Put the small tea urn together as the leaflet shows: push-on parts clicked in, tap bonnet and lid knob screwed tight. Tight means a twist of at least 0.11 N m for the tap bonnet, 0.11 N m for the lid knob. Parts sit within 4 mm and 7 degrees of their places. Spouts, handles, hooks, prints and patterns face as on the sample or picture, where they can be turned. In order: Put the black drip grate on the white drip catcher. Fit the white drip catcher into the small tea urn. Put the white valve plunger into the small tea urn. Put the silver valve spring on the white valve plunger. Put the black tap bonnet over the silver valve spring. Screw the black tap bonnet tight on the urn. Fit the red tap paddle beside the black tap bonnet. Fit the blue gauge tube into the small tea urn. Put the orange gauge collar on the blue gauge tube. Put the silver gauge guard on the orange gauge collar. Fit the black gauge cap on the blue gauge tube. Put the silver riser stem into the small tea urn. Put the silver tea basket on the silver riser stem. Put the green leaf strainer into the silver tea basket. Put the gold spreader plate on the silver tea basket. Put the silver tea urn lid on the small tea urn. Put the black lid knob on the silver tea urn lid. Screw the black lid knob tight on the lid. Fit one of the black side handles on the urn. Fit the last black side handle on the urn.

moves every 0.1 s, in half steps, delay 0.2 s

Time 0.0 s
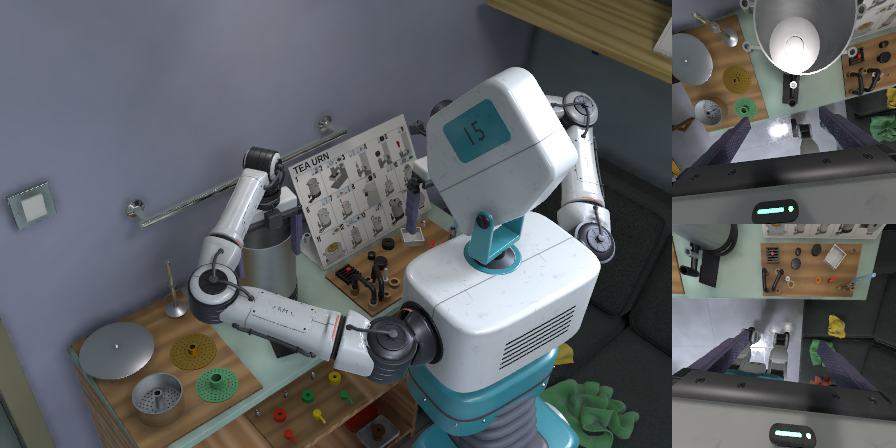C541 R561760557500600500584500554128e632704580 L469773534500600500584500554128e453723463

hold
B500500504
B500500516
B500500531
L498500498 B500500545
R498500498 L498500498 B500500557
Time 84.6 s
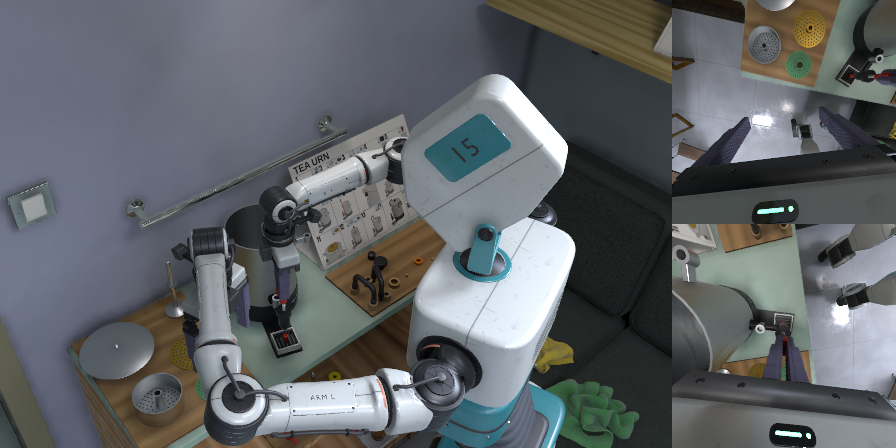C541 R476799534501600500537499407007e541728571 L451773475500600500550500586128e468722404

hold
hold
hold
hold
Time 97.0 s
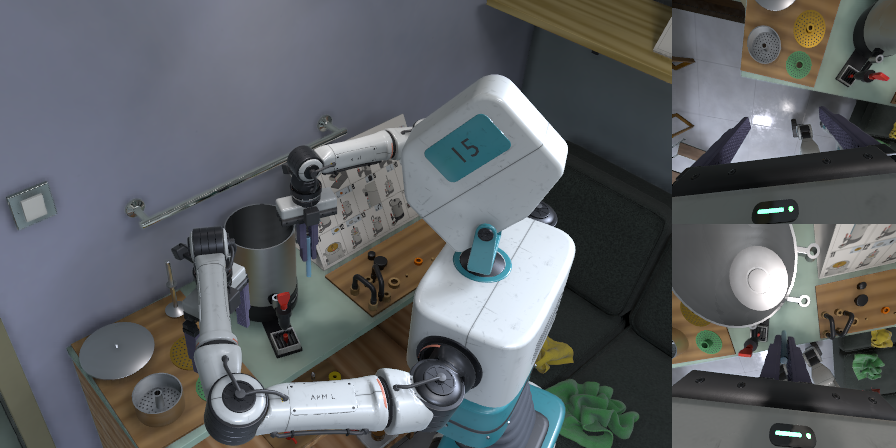C541 R487789555502600499593499536011e557726587 L451773475500600500550500586128e469722404

R443532475
R475530491
R492518503
R500506504
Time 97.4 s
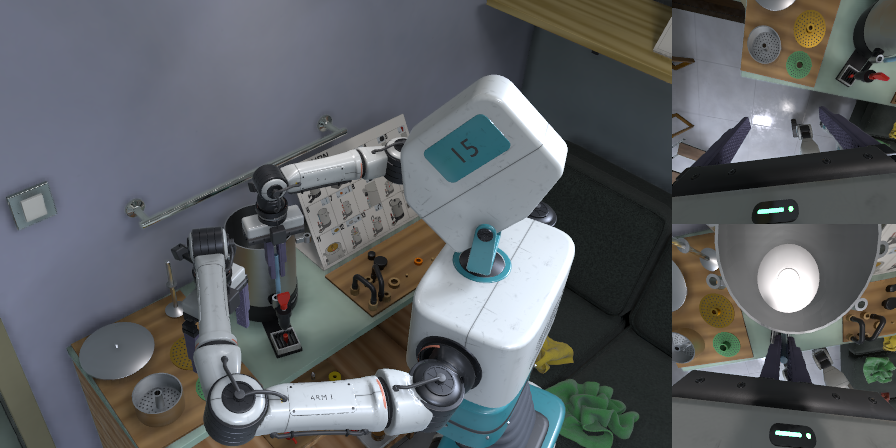C541 R471795547501600500593499537011e542729572 L450773475500600500550500586128e469722404

hold
hold
hold
hold
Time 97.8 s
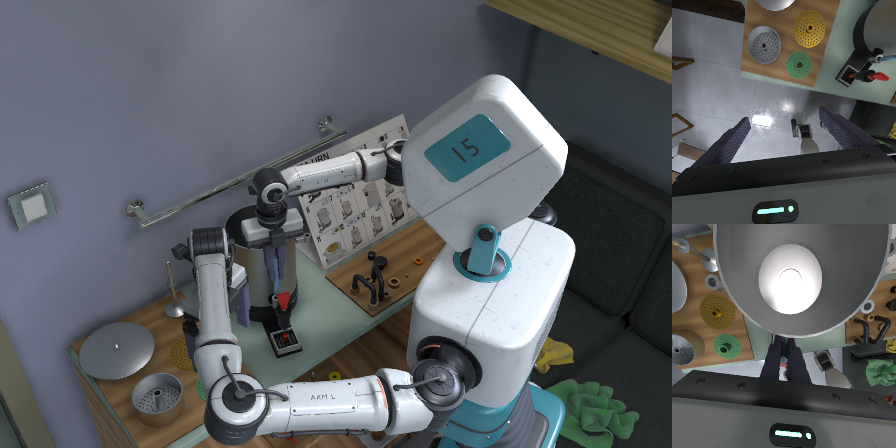C541 R471797547500600500593499537011e542730571 L451773475500600500550500586128e469722404

hold
R498506502
R498512504
R498512504
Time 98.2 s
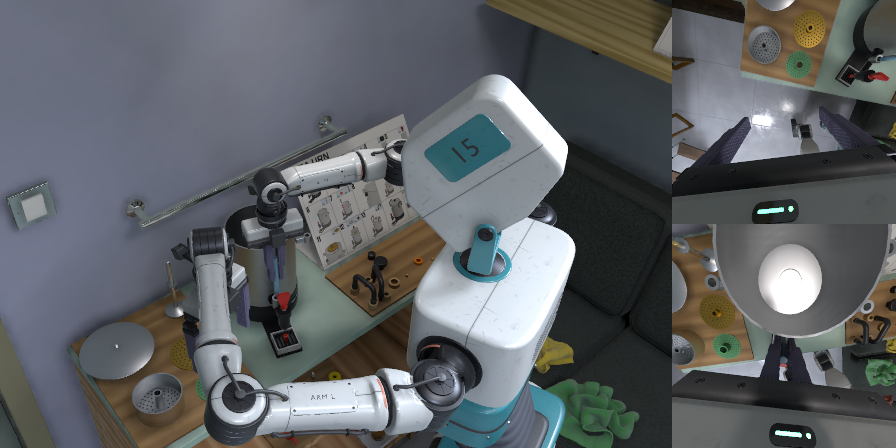C541 R471797547501600500593499537011e542730571 L451773475500600500550500586128e469722404

R500510502
R500510500
R500510500
R500506500
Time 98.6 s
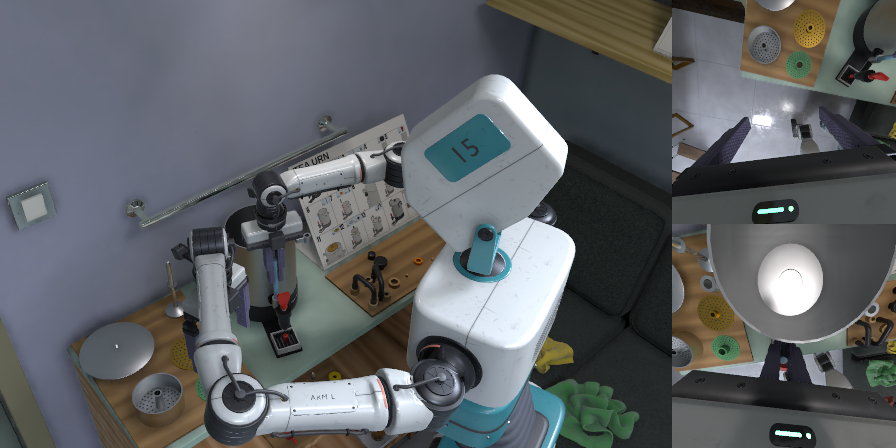C541 R470799548501600500593499537011e541732571 L451773475500600500550500586128e469722404

hold
hold
R500510500
R500520500
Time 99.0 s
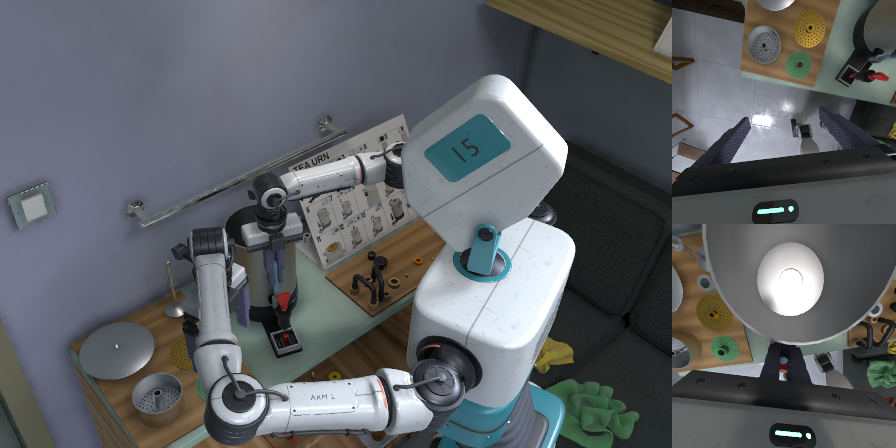C541 R470800548501600500593499537011e541732571 L451773475500600500550500586128e469722404

R500522500
R500520500
R500524500
R500530500
